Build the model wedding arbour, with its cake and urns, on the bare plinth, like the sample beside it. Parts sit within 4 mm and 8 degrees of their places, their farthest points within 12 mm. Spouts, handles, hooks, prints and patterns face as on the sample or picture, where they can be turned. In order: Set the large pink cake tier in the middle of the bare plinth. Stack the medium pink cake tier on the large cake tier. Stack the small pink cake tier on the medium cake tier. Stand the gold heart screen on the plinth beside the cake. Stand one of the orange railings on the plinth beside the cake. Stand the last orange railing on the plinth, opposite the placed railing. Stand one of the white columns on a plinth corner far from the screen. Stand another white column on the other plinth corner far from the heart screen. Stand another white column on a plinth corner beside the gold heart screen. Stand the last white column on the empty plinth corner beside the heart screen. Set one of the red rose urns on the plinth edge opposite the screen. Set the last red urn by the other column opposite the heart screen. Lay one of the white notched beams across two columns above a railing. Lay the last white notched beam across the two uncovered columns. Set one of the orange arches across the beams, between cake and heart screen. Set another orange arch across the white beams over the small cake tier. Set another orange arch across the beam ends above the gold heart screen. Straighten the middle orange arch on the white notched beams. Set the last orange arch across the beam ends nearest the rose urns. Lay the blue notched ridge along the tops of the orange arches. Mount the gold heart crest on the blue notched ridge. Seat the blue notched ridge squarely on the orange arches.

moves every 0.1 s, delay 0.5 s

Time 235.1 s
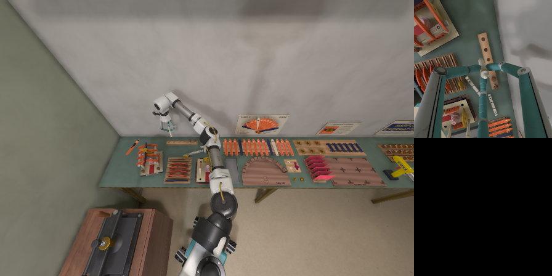C553 R425715426493599512571496571010t500489698i512506699m491506699e503665371 E441553

hold
hold
hold
hold
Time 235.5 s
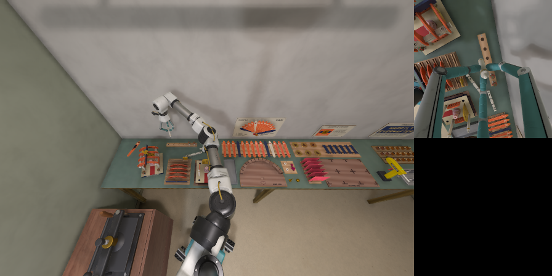C553 R423717427493599512571496571010t500489698i512506699m491506699e501666372 E441553

hold
hold
R506501494500501500500
R513505489500503500500
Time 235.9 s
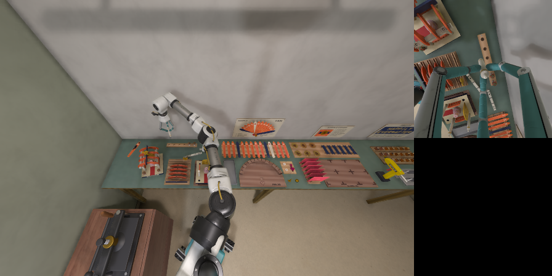C553 R423717427494599511571496571010t500489698i512506699m491506699e501664371 E441553

R524512483500505500500
R532517477500507500500
R540521472500509500500
R544524468499510500500
R547526466499511500500
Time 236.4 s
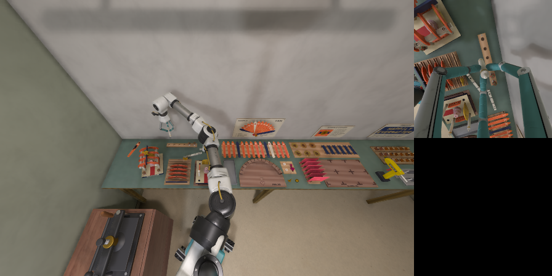C553 R423717427494599511571496570010t500489698i512506699m491506699e502664372 E441553

R547527465499511499500
R547528465499511500500
R547528465499511500500t500513496m518488492
R548527465499511500500
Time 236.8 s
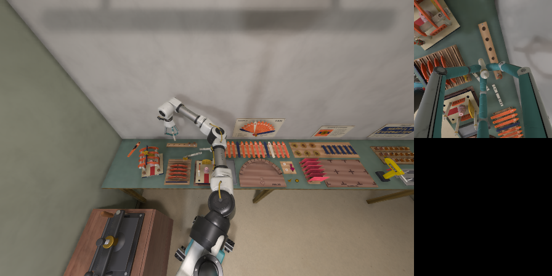C553 R436725418495599512578496563010t500489698i512506699m491506699e520669373 E441553

R548527465499511500500
R548527465499511499500
R547528466499511499500
R546529467499511500500
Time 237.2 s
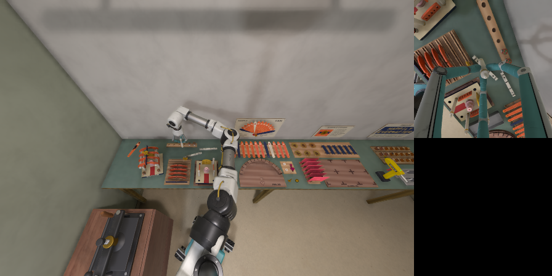C553 R450734409496599513584496554010t500489698i512506699m491506699e534669371 E441553

R544530468499511500500
R538530472500510500500
R529528477500508500500
R519525485500506500500
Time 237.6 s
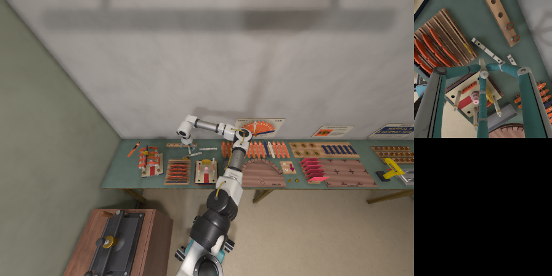C553 R466743398498599513591496542010t500489699i511506699m491505699e551665366 E441553

R510520491499504500500m519490491
R505512496
hold
hold
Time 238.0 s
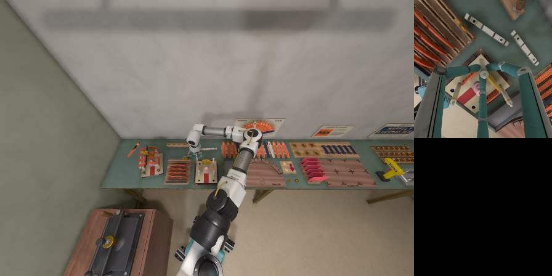C553 R480754388500599513595496531010t500489699i511506698m491505699e563658361 E441553

hold
hold
hold
hold
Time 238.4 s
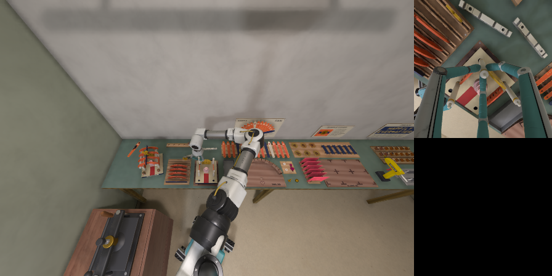C553 R484761386500599512596496526010t500489699i511506699m491505699e565657360 E441553

R500499498
R500501498
R499502497
R499502497
R499502497
R500503497
R500503497
R500504498
